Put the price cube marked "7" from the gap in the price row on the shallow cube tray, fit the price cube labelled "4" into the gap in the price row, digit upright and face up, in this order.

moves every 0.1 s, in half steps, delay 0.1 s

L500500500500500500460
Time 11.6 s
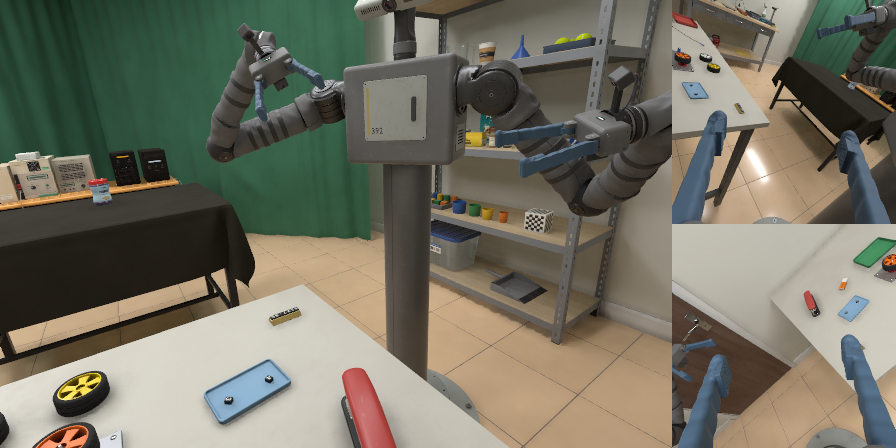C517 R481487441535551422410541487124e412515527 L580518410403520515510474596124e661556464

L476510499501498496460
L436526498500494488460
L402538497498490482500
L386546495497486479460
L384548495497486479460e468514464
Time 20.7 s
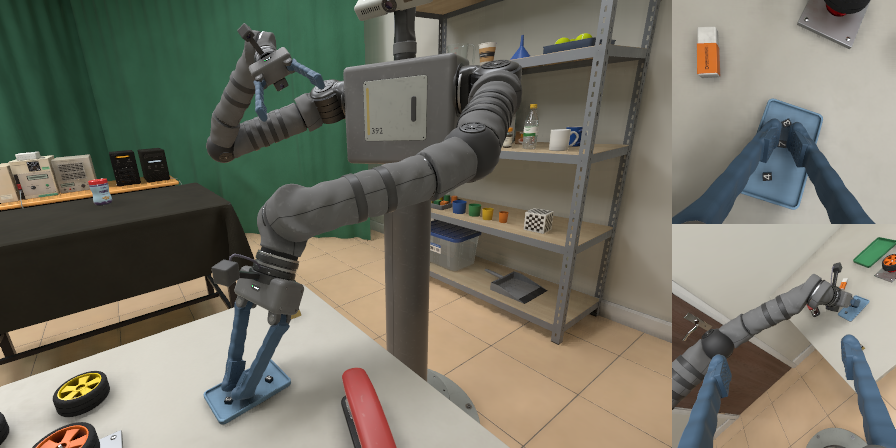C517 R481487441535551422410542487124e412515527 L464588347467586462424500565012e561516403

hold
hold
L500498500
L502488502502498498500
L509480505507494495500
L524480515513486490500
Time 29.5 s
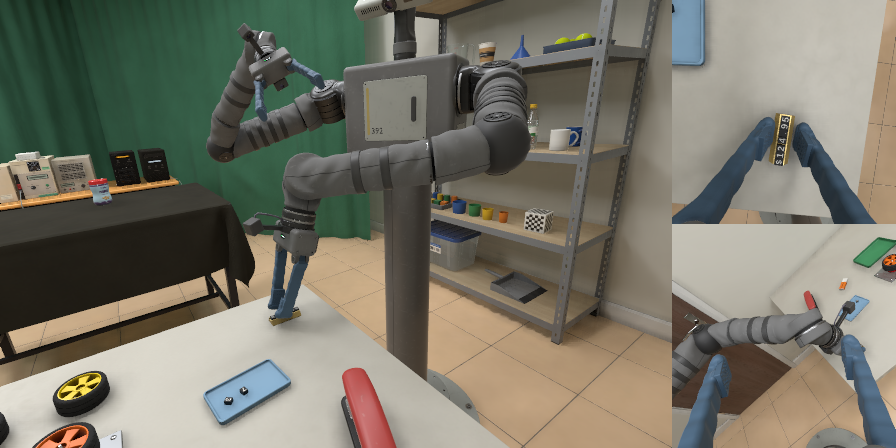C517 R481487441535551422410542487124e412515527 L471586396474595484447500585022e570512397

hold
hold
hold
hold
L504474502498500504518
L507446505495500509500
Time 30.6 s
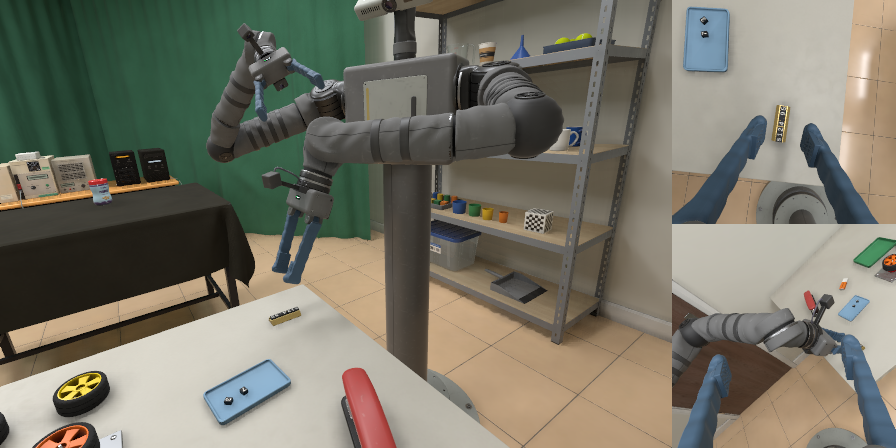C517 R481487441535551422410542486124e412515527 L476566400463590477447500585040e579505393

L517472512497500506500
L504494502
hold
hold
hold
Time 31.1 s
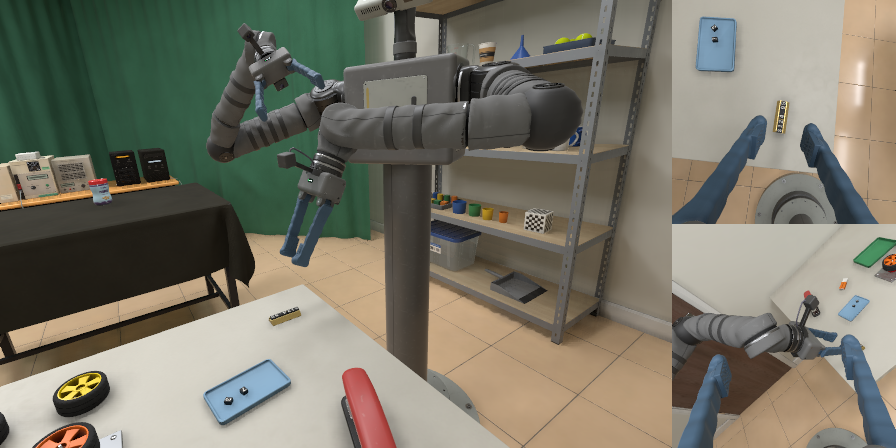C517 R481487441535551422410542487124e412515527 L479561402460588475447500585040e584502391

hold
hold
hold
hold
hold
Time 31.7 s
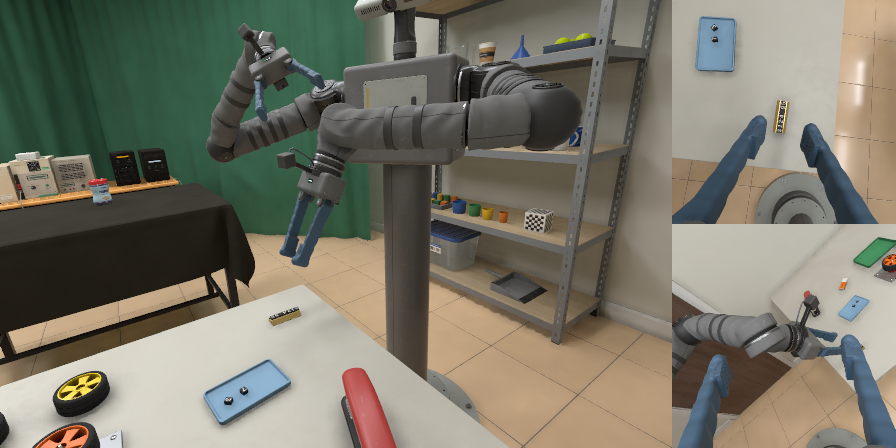C517 R481487441535551422410542487124e412515527 L479561402460588475447500585040e584502391

done
